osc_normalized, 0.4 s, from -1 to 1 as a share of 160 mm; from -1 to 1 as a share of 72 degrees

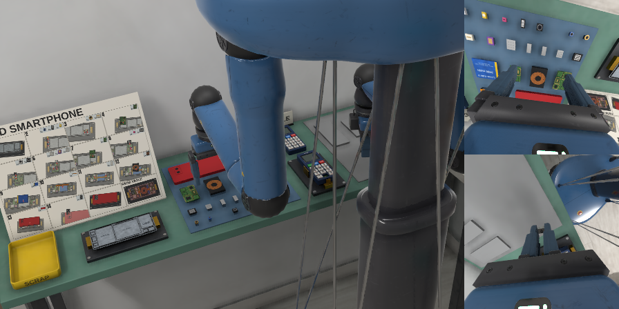R 307 -173 66, 0 -1 -100, -93 37 0, 13. L 373 239 82, 0 0 -100, 0 100 0, 94. Base. Camera -842 538 1006, 79 -23 -57, -34 -94 -9

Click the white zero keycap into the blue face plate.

[-0.039, 0.429, -0.003, -0.002, -0.002, -0.505, 0.82, 0.000, 0.000, 0.000, 0.000, 0.000, 0.000, -1.00, 0.000, 0.000, 0.000]
